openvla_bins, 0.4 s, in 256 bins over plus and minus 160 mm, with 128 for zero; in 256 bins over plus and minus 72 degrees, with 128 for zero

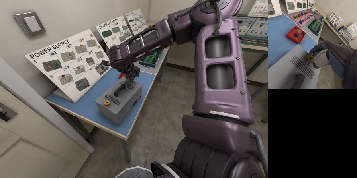R -18 -49 538, 0 70 72, 47 -63 62, 17, tips 12 24 105, 20 54 105, 5 54 105, -8 35 47, -18 35 43. Base. Head -31 46. Camera 482, 0 -70 -72

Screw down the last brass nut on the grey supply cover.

128 128 128 128 112 112 55 126 116 131 129 134 129 128 135 130 128 128 128 128 128 128 128 128 128 128 128
